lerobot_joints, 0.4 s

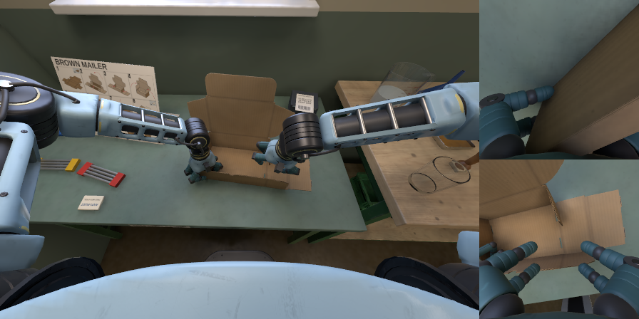R joints 107 42 -117 131 -111 67 23, 407 -107 124, 33 5 -94, -31 -94 -16, 57, tips 19 -36 118, 19 36 119, -19 36 119, -19 -37 119. L joints 97 28 -128 101 -88 59 13, 422 127 5, -5 4 -100, 55 -83 -6, 11, tips 18 14 106, 19 -13 107, -19 -12 105, -19 11 104. Torso joints 694. Base. Head 0 57. Camera 123 -1 581, 54 0 -84, 0 -100 0
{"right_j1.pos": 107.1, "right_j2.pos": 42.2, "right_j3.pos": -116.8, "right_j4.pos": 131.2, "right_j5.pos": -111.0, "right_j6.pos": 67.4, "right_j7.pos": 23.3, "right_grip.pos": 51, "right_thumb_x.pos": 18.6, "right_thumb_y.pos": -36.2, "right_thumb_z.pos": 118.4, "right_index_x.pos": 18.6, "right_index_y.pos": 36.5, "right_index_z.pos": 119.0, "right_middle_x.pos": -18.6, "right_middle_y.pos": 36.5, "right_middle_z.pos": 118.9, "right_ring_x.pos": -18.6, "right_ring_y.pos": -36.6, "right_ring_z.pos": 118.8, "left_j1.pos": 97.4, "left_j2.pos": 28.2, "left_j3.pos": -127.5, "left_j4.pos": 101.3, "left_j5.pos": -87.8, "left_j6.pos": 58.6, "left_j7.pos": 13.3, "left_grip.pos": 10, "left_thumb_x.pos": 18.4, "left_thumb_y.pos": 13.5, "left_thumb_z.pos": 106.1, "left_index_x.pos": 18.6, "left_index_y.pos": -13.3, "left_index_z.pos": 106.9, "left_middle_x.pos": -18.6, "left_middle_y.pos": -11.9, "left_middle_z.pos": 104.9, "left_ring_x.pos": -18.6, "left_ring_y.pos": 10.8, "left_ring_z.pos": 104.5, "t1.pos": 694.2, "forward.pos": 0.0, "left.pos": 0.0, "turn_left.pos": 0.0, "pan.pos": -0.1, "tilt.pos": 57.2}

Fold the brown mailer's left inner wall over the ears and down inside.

{"right_j1.pos": 106.8, "right_j2.pos": 42.1, "right_j3.pos": -117.0, "right_j4.pos": 131.0, "right_j5.pos": -111.5, "right_j6.pos": 67.2, "right_j7.pos": 23.5, "right_grip.pos": 51, "right_thumb_x.pos": 18.6, "right_thumb_y.pos": -36.4, "right_thumb_z.pos": 118.4, "right_index_x.pos": 18.6, "right_index_y.pos": 36.8, "right_index_z.pos": 119.0, "right_middle_x.pos": -18.6, "right_middle_y.pos": 36.5, "right_middle_z.pos": 118.8, "right_ring_x.pos": -18.6, "right_ring_y.pos": -36.3, "right_ring_z.pos": 119.3, "left_j1.pos": 94.9, "left_j2.pos": 31.1, "left_j3.pos": -125.4, "left_j4.pos": 105.0, "left_j5.pos": -91.5, "left_j6.pos": 60.6, "left_j7.pos": 21.8, "left_grip.pos": 0, "left_thumb_x.pos": 18.5, "left_thumb_y.pos": 5.9, "left_thumb_z.pos": 98.9, "left_index_x.pos": 18.6, "left_index_y.pos": 2.5, "left_index_z.pos": 92.8, "left_middle_x.pos": -18.6, "left_middle_y.pos": -0.8, "left_middle_z.pos": 95.7, "left_ring_x.pos": -18.6, "left_ring_y.pos": -2.3, "left_ring_z.pos": 94.9, "t1.pos": 696.3, "forward.pos": 0.0, "left.pos": 0.0, "turn_left.pos": 0.0, "pan.pos": 0.0, "tilt.pos": 57.2}
